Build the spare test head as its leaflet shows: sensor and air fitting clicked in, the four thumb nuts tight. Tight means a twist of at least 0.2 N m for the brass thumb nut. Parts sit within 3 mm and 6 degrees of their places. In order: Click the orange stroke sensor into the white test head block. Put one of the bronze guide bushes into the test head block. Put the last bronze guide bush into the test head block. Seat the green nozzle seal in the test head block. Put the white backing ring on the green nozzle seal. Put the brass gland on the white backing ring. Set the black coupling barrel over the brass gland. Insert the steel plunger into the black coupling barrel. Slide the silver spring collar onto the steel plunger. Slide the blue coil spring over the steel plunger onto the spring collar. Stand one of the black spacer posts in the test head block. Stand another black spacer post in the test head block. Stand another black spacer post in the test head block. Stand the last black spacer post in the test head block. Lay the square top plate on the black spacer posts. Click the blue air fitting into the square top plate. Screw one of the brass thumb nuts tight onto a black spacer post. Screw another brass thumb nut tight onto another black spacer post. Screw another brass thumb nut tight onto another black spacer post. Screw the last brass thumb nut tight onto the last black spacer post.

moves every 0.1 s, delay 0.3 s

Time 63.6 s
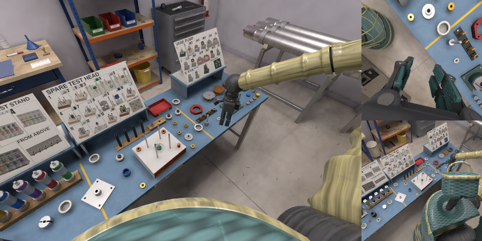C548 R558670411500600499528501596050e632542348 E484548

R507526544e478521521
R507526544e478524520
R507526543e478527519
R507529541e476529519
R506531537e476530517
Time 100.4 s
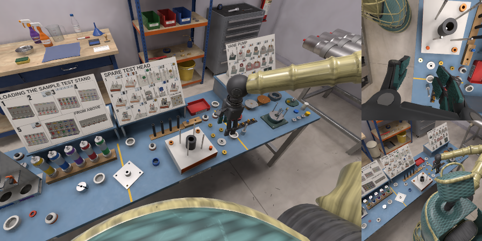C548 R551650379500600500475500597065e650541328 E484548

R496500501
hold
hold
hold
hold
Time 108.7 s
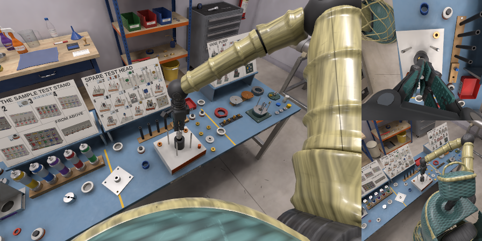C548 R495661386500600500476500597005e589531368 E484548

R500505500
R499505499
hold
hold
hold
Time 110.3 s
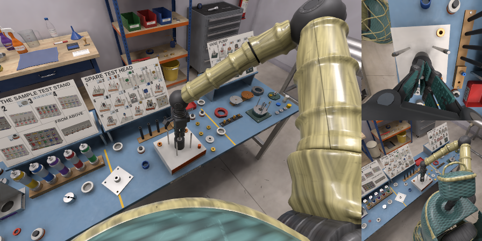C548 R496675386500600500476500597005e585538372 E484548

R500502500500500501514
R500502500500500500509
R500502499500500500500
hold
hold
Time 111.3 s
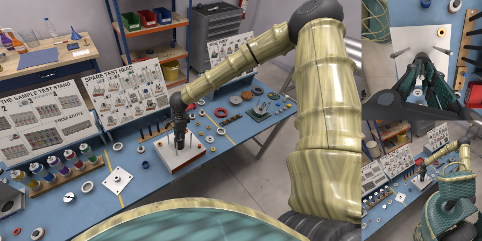C548 R496675386500600500476500597015e585538372 E484548

R501476499500500500540e510487493
R509472496500501500540e518485489
R520477493500503500540e525486486
R533490490500503500540e533493485
R543504488500503500526e539501484
R548514492499503499500e539508485
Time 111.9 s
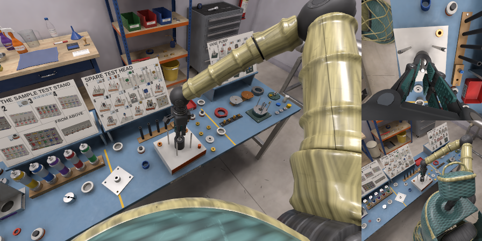C548 R499666385499600500477499597039e593532368 E484548

R547516500499503499500e538511485
R544516512500503500500e533512486
R540515524500503500500e525513489
R534515533500503499500e516513494
R529517537500503499500e510514498
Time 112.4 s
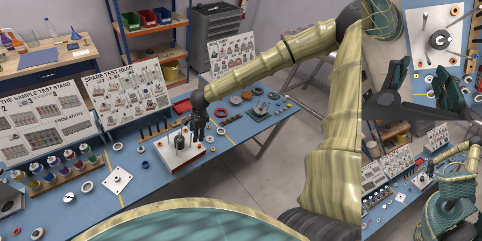C548 R522670383499600500483500599078e613536359 E484548

R525522536500503499500e503516503
R522529533501503499500e498519507
R517537525501503500500e492522511
R511542517501503500500e488523513
R505539509501503500500e488523512
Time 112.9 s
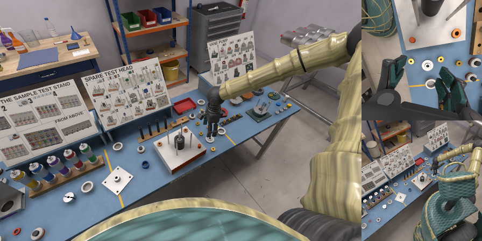C548 R539681401500600499488501599078e618545359 E484548

R500531503e489519510
R499520500e492513507
R499511499
R499505499
R499503500
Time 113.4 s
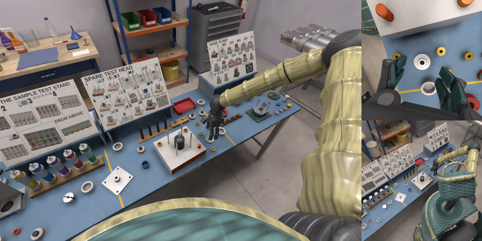C548 R543701408500600500493500600078e613555364 E484548

hold
hold
hold
R499510500500500499493
R498520500
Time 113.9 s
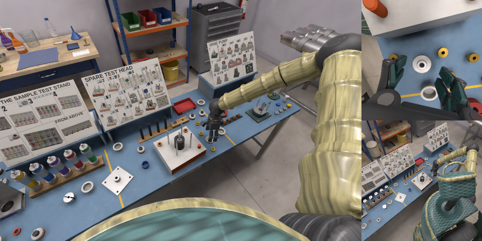C548 R543703408500600500493500600078e612557365 E484548

R498524500e492515506
R499521500
R500515499
R499508499
R499504499
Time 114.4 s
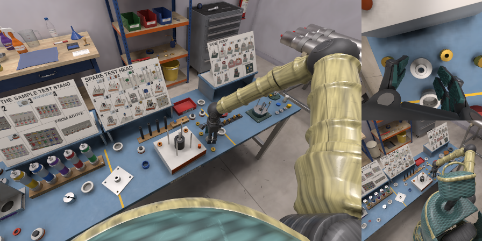C548 R543712408501600500493500600071e608562368 E484548

R500502500
R500501500
hold
R500500500500500500473
hold
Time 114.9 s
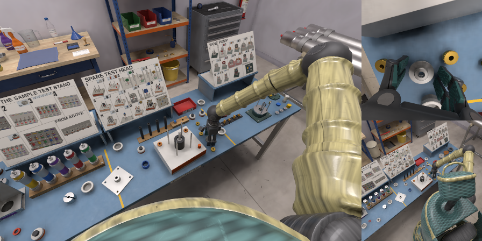C548 R543715408500600500493500600071e607564369 E484548

hold
hold
R499501500
hold
hold
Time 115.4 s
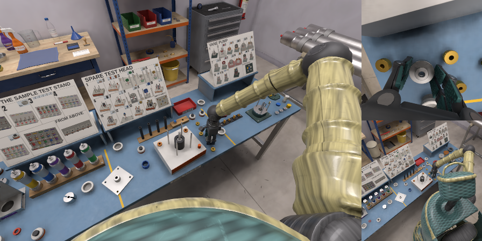C548 R543715408500600500493500600053e607564369 E484548

R499487499500499500500
R499472499500498500500e513485492
R497458499500496500500
R495450497500494500500
R491445496500492500500e513469487
R487446495499491500500e512473487
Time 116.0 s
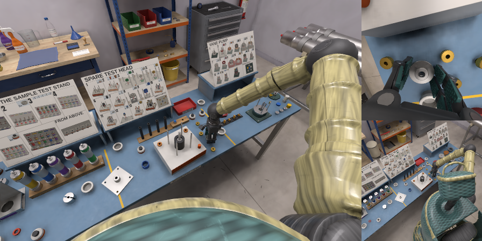C548 R543707408500600500491500600053e611558365 E484548

R482449493499491500500e505472490
R478451490499491499500e500474493
R472454488500490499500e495476496
R467459485500490500500e490477498
R461464483499490500500e484479502
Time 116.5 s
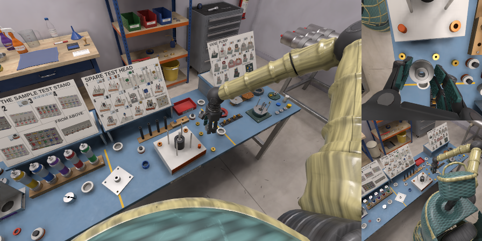C548 R536679405500600501475499597053e616541359 E484548

R457470481499491500500e478482506
R454477480499491500500e473483509
R453482479500491500500e468487511
R453489479500492500500e464492513
R457498480500493500500e465496513
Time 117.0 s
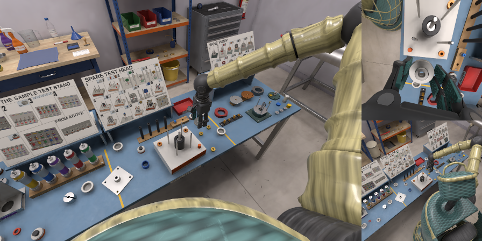C548 R517659396500600500458500591053e605530361 E484548

R470508486500494501500
R485516493499495501500
R495516497499497501500
R499511500
R500507500
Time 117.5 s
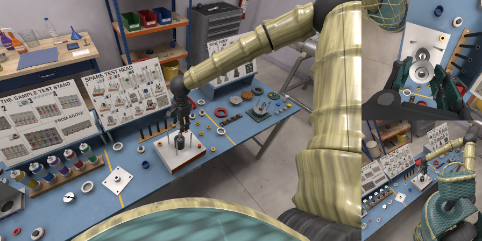C548 R497658386501600500446500584053e590529368 E484548

R500504499
R500503499
R500502500
R500501500
hold
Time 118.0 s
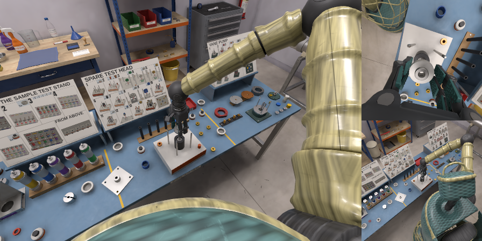C548 R496663386500600500444500583053e588531369 E484548

hold
R500505500
R500511500e497509504
R500512500
R500511500
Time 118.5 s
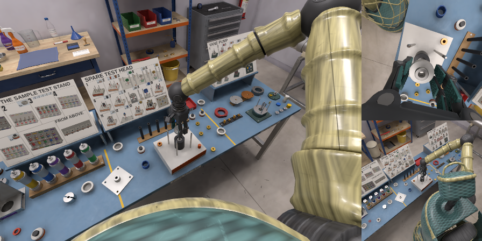C548 R496665386500600500444500583053e588532369 E484548

R500514500
R500519499501500500500
R499522499e493514506
R499523500e495515506
R500518500e494513505
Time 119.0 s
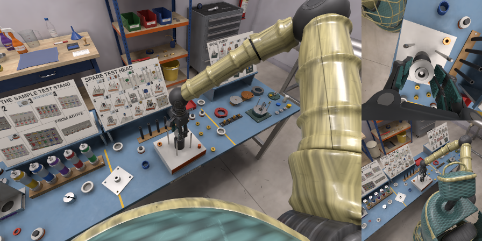C548 R496673386500600500445500583053e585536372 E484548

R500512499
R500505499
R500502500
hold
R500501500
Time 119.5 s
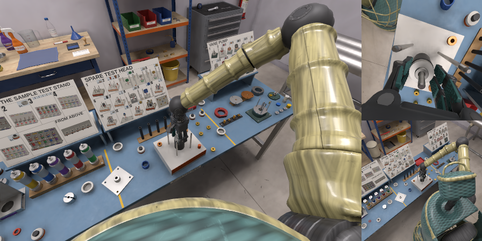C548 R496682386500600500444500583053e583542374 E484548

R500501500500500500515
R500501500500500500510
hold
hold
hold
hold
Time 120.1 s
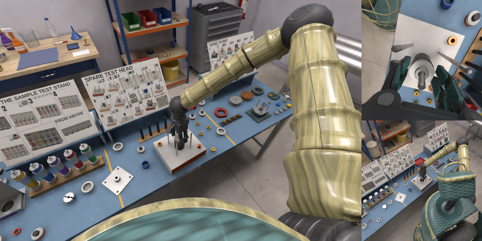C548 R496682386500600500445500583063e582542374 E484548

R499488500
R499474500
R496462498e510479491
R492457495e508478490
R481459490e496477493
R469468484e481482499
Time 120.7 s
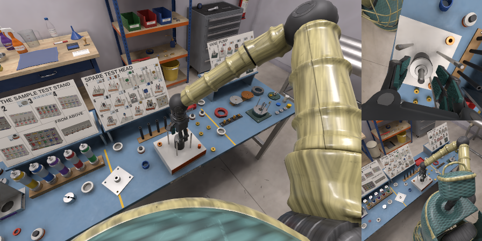C548 R495675386500600500445500583063e585536371 E484548

R459486480e466489505
R457503478e457498509
R457515478e454506511
R458521479e454513512
R459526479e452517511
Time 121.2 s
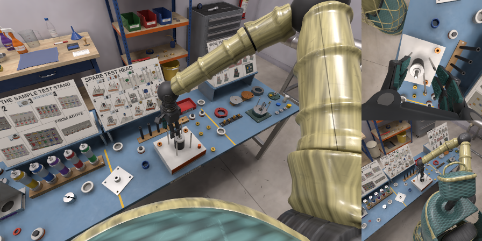C548 R481659378500600500444500583063e573528372 E484548

R462529480e454520509
R465533481e455522507
R469537483e458526506
R475542487e464532506
R482544490e471533505
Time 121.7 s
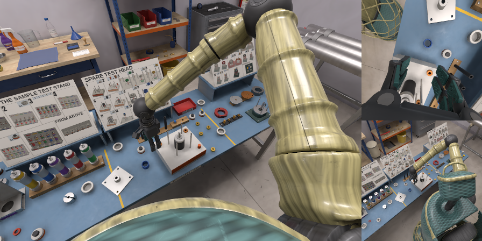C548 R459673367501600500445500583063e546538377 E484548

R490540494e477529503
R496532497e486523502
R499521499e495516502
R500512500
R501506501
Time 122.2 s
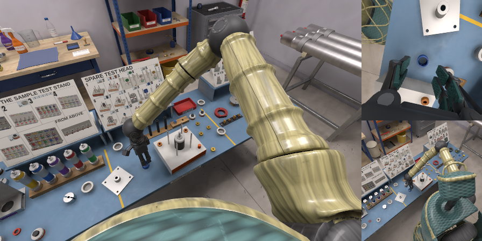C548 R449695361501600500445501583063e531553379 E484548

R501504500
hold
hold
hold
hold
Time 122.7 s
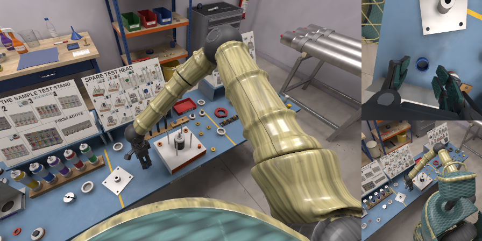C548 R448700361500600500445500583063e530557380 E484548

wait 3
R500511501500500500493
R500523502
R499527501e493521501
R499523500e496518501
R500516500e495512500
R500510500e497508500
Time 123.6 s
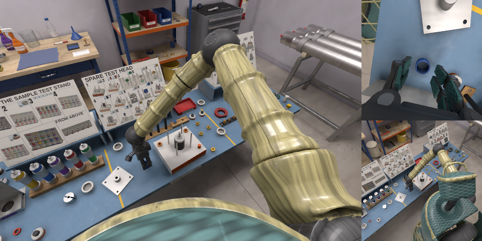C548 R448707362500600500445500583056e528562380 E484548

R500506499e498506500
R500503500e499503500
Re500501500
hold
R500500500500500500473
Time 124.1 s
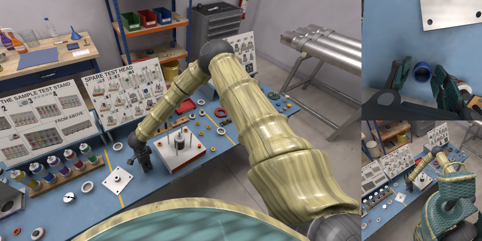C548 R448714362500600500445500583056e527567380 E484548

hold
hold
hold
hold
hold
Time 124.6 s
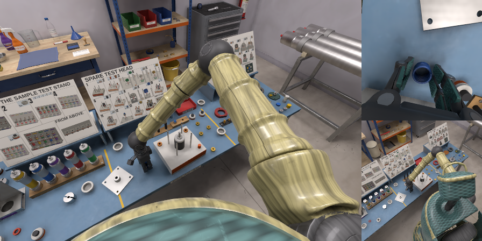C548 R448714362500600500445500583037e527567380 E484548

R500486500
R500472500e508479500
R503459501e513469499
R507452503e519464498
R511448506e526462497
R516450508e530463496
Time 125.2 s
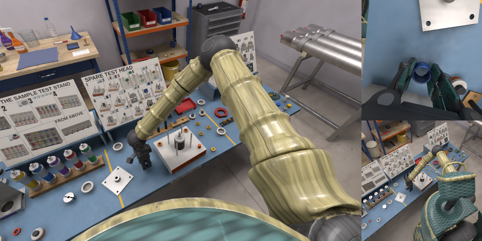C548 R449706362500600500445500583037e530559380 E484548

R521453510e534465495
R525455512e539469494
R530458515e545473493
R534462517e546476491
R537467519e547479490
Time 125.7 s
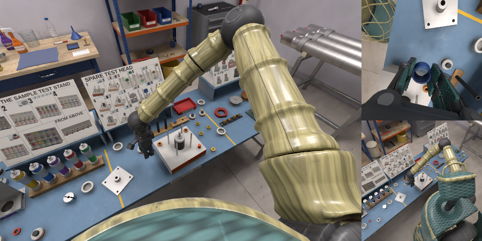C548 R457679366500600500445500583037e547538377 E484548

R539470520e548482488
R542474521e549486487
R543477521e549490486
R542483521e545494486
R539492520e538499488
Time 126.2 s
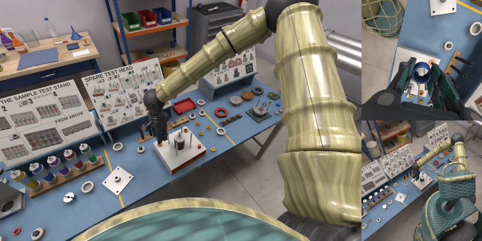C548 R477660376500600500444500583037e574528371 E484548

R526504514e522504494
R513513506e507508501
R503515502
R500511501
R500507499
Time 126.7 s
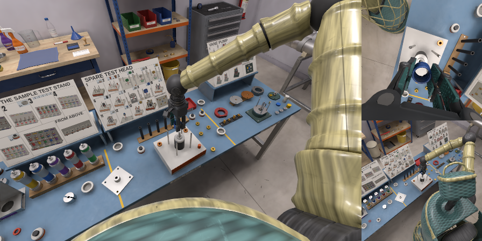C548 R495656386500600500444500583037e590528367 E484548

R500504499
R499503499500499500500
R499502500
hold
hold
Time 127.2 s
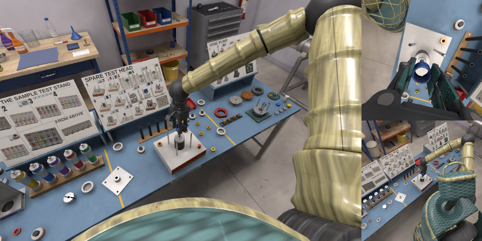C548 R496661386500600500444500583037e589530368 E484548

hold
R499506499
R498511500
R498512500
R499510500
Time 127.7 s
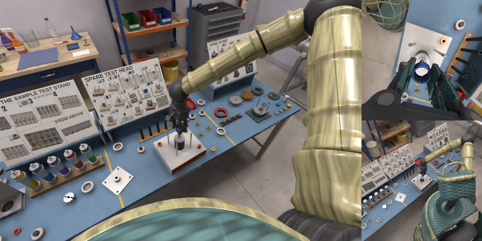C548 R496662386500600500444500583037e588531369 E484548

R500511499e498508503
R500513499e498510504
R500517500e495511505
R500519500e494511505
R500517500
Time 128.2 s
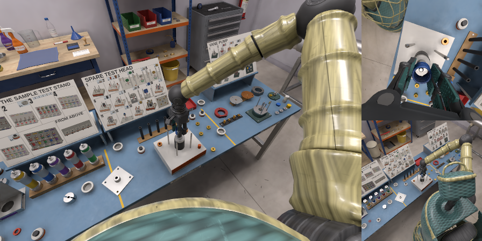C548 R495669386500600500444500583037e586535371 E484548

R499511500
R499505499
hold
hold
R500500500500500500514
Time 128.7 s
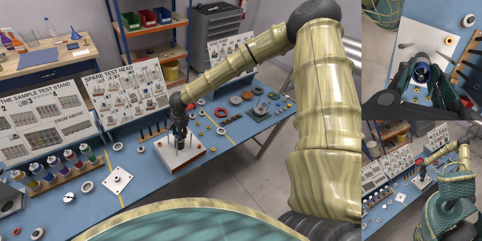C548 R495677386500600500444500583037e583539373 E484548

R500500500500500500512
hold
hold
hold
hold
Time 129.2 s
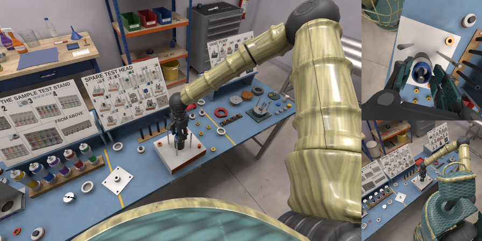C548 R495677386500600500444500583049e583539373 E484548

R500487499
R499474501500500500497e509485493
R493465506e506484493
R485464514e498486496
R475473525e485492502
R467486534e473502508
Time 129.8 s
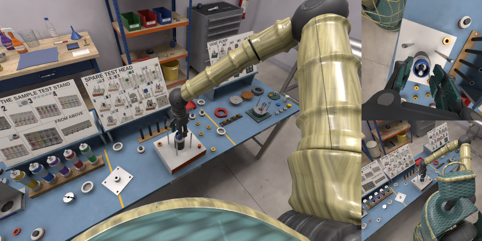C548 R494668387500600500444500583049e586534371 E484548

R463496538e467509511
R463501539e464514512
R464505538e464518512
R464508537e463520511
R465517535e463523510
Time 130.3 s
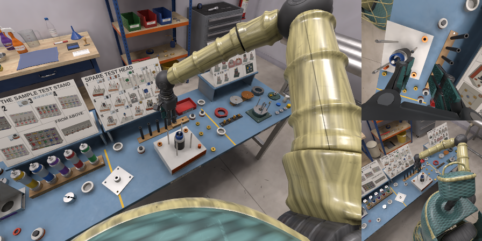C548 R477660405500600499444501583046e572536374 E484548

R469526530e465527509
R481531520e475527507
R492531510e485523505
R498523503e492515503
R500513500e498507501
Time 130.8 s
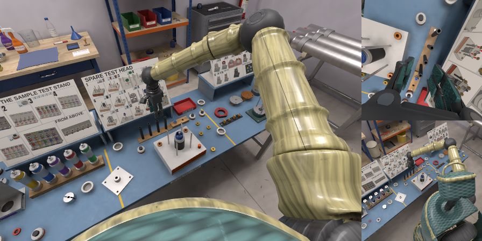C548 R461671422501600499444501583046e554549380 E484548

R500507499
R500504499
R500502500
hold
hold
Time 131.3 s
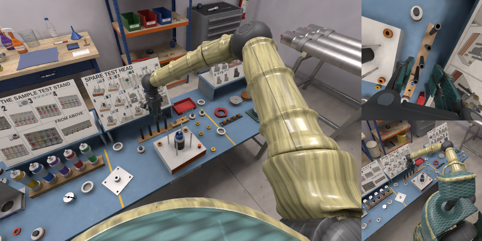C548 R460678423500600500444500583046e551554381 E484548

hold
R500509500501500500486
R501519501
R501525501
R501526501e497518502
R500523500e497518502
